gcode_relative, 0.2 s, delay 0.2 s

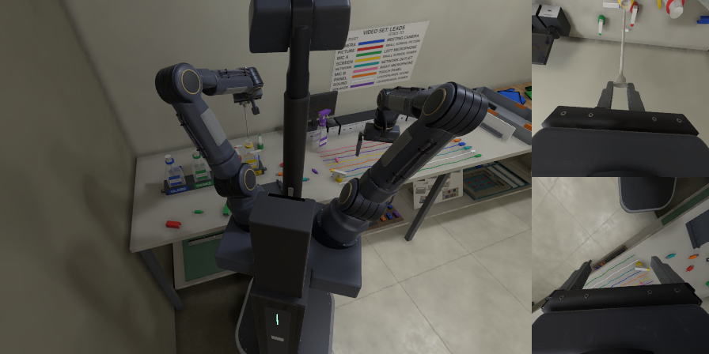R 332 -252 319, 0 0 -100, 0 100 0, 110. L 474 291 408, 61 36 -71, -51 86 0, 24. Base. Camera -536 -69 970, 70 20 -69, 24 -97 -3

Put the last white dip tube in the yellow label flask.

T2 G91 G1 X1.9 Y0.4 Z-6.5 A0.4 B-0.3 C0.1 S22.4
